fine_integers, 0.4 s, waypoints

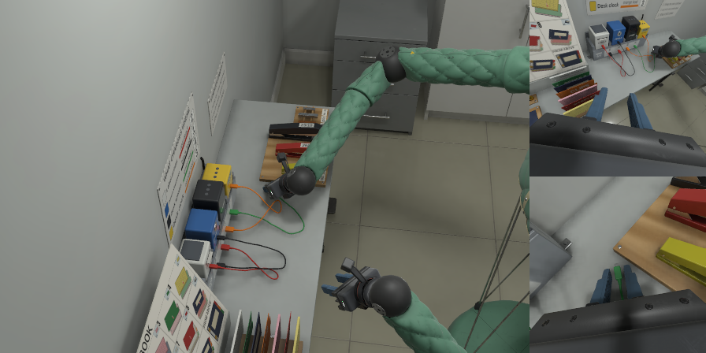R 901 -180 17, 52 -49 -70, -68 -73 0, 23. L 674 390 312, 58 -53 -62, -67 -74 0, 36. Base. Camera 676 1387 1724, 11 -68 -72, -99 -12 -3
90076,-17984,1679,24752,-9682,10401,2277,67433,39047,31232,24014,-9227,11677,3645,0,0,0

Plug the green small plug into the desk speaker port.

90058,-17932,2122,24797,-9655,10434,0,67462,39054,31214,24020,-9231,11675,3645,-1,5,-1
